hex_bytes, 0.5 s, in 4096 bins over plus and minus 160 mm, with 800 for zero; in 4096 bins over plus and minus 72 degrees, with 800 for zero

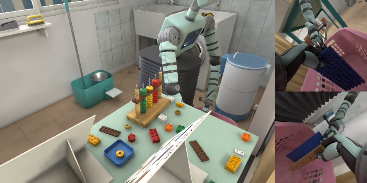R 433 990 1028, 34 91 24, 55 -39 74, 7, tips 13 28 104, 20 47 105, 6 48 105. L 479 985 1083, -20 92 -33, 43 38 82, 2, tips 12 -31 104, 19 -45 105, 5 -46 105. Base. Camera 1320, -1 55 83, 100 3 0

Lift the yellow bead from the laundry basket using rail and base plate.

8248087F6804810809FFF8008008008008008008008008008238097F37FE8087FCFFF800800800800800800800800800800800800
